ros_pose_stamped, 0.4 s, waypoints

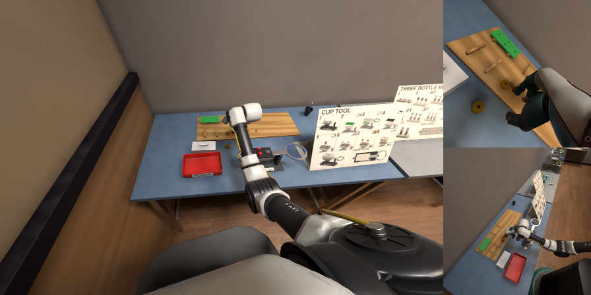R 615 -243 93, 0 -1 -100, 100 6 0, 22, tips 15 21 124, 15 73 126, 6 44 72, -10 40 63, -21 39 58. Base. Head -15 50. Camera 67 -23 663, 62 -17 -77, -26 -97 0
pose: {position: {x: 0.6151, y: -0.2432, z: 0.0926}, orientation: {x: 0.687, y: 0.726, z: -0.001, w: 0.003}}
gripper: {position: 0.0221}
thumb: {thumb_x: 0.0148, thumb_y: 0.0211, thumb_z: 0.1242}
index: {index_x: 0.0153, index_y: 0.0725, index_z: 0.1256}
middle: {middle_x: 0.0060, middle_y: 0.0439, middle_z: 0.0720}
ring: {ring_x: -0.0098, ring_y: 0.0404, ring_z: 0.0627}
little: {little_x: -0.0212, little_y: 0.0394, little_z: 0.0577}
base: {forward: 0.0000, left: 0.0000, turn_left: 0.000}
head: {pan: -0.263, tilt: 0.872}

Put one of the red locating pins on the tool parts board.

pose: {position: {x: 0.4841, y: -0.2832, z: 0.1463}, orientation: {x: 0.483, y: 0.876, z: 0.000, w: -0.001}}
gripper: {position: 0.0219}
thumb: {thumb_x: 0.0145, thumb_y: 0.0213, thumb_z: 0.1242}
index: {index_x: 0.0152, index_y: 0.0729, index_z: 0.1256}
middle: {middle_x: 0.0061, middle_y: 0.0437, middle_z: 0.0745}
ring: {ring_x: -0.0098, ring_y: 0.0404, ring_z: 0.0657}
little: {little_x: -0.0213, little_y: 0.0396, little_z: 0.0591}
base: {forward: 0.0001, left: 0.0000, turn_left: 0.000}
